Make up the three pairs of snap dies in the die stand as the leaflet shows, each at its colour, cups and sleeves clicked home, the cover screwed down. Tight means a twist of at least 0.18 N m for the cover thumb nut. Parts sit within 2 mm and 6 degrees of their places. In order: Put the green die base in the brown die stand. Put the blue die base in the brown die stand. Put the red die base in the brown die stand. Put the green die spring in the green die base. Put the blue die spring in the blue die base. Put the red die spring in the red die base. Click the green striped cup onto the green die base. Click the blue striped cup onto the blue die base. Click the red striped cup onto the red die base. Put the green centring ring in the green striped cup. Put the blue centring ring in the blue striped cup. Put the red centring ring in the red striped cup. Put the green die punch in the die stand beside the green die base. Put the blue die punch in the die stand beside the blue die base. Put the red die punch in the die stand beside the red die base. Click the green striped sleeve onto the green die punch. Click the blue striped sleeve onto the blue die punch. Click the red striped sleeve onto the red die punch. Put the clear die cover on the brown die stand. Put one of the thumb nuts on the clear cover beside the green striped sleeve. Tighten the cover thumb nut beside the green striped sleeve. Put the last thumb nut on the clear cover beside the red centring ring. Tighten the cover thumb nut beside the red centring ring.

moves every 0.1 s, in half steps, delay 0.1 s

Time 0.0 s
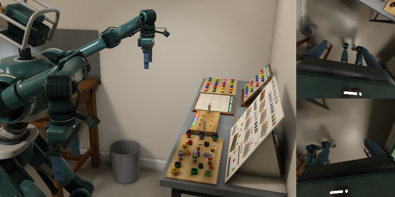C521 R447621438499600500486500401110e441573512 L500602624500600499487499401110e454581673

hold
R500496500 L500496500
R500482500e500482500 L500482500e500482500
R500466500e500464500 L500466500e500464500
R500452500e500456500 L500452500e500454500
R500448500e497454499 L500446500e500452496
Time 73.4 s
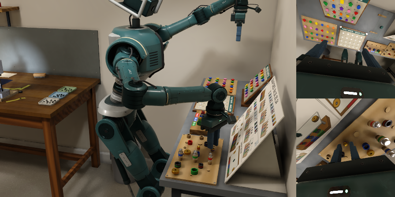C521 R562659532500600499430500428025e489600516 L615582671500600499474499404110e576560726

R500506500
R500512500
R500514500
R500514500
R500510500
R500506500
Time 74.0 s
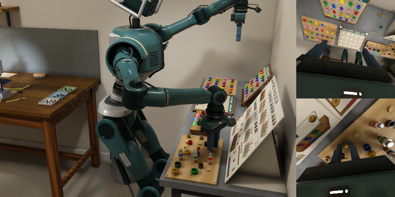C521 R562662532500600499430500428025e489600516 L615582671500600499474499404110e576560726

hold
hold
R500500500500500500493
hold
R500500500500500500493
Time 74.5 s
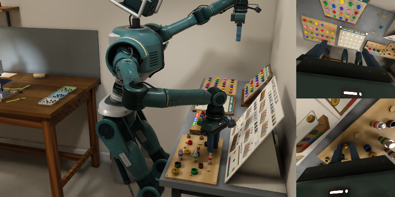C521 R562663532501600499430500428019e489601516 L615582671500600499474499404110e576560726

R500500500500500500493
hold
R500500500500500500494
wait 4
R500478504e499488498
R500456515e501482497
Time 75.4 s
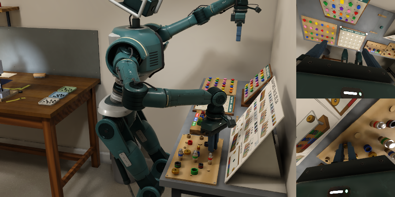C521 R562663532500600499430500428014e489601516 L615582671500600499474499404110e576560726

R500442541
R497442572
R497448592
R496458601
R498466605
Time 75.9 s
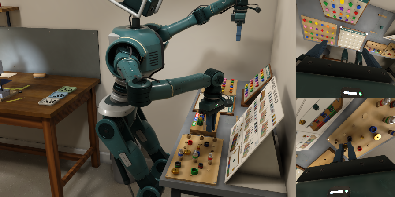C521 R562648549501600499430500429014e493598516 L615582671500600499474499404110e576560726

R496474607
R497482609
R497488609501500502500
R495496610e574506539
R496506607
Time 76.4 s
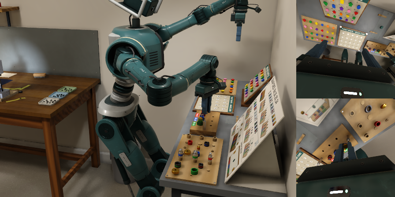C521 R562642578501600499430499429014e510600522 L615582671500600499474499404110e576560726

R497520592
R497530572
R500534541
R500530515
R499518503
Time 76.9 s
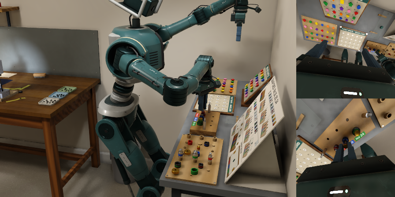C521 R562649597500600499430500429014e525604533 L615582671500600499474499404110e576560726

hold
hold
hold
R500506500
R502512499
R502514499
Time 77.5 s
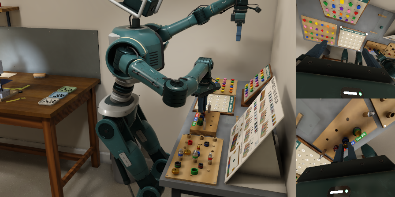C521 R562651597501600499430500429014e525605533 L615582671500600499474499404110e576560726

R500510500
R500508500
R500508500
R500512500
R500514500
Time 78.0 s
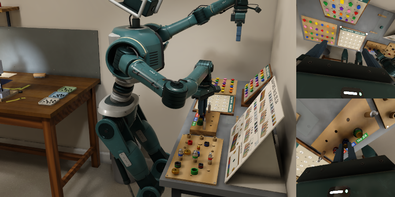C521 R562654597501600499430500429014e524606533 L615582671500600499474499404110e576560726

R500510500
R500508500
R500502500
R500496500
R500494500
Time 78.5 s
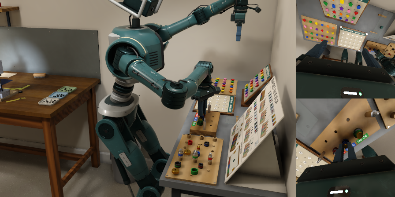C521 R562655597501600499430500429014e524607533 L615582671500600499474499404110e576560726

hold
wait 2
R500502500
R500506500500500500515
R500506500500500500508
hold
